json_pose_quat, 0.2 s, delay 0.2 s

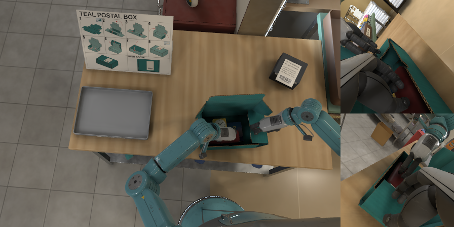R 449 -134 93, 0 0 -100, 3 100 0, 33, tips 15 23 124, 21 71 125, 4 71 125. L 446 25 60, 16 -1 -99, -1 100 -1, 20, tips 15 -29 124, 20 -62 124, 4 -67 125. Base. Camera 183 267 1249, 31 -3 -95, -8 -100 0
{"right": {"position": [0.449, -0.134, 0.093], "rotation": [0.002, 0.013, 1.000, 0.000], "gripper": 0.033, "thumb": [0.015, 0.023, 0.124], "index": [0.021, 0.071, 0.125], "middle": [0.004, 0.071, 0.125]}, "left": {"position": [0.446, 0.025, 0.060], "rotation": [0.080, -0.004, 0.997, -0.005], "gripper": 0.020, "thumb": [0.015, -0.029, 0.124], "index": [0.020, -0.062, 0.124], "middle": [0.004, -0.067, 0.125]}, "base": [0.000, 0.000, 0.000]}

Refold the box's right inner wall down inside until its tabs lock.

{"right": {"position": [0.449, -0.139, 0.072], "rotation": [0.000, 0.012, 1.000, 0.000], "gripper": 0.032, "thumb": [0.015, 0.024, 0.124], "index": [0.021, 0.070, 0.125], "middle": [0.004, 0.070, 0.125]}, "left": {"position": [0.445, 0.026, 0.053], "rotation": [0.078, -0.004, 0.997, -0.003], "gripper": 0.024, "thumb": [0.016, -0.027, 0.124], "index": [0.021, -0.066, 0.125], "middle": [0.004, -0.066, 0.126]}}
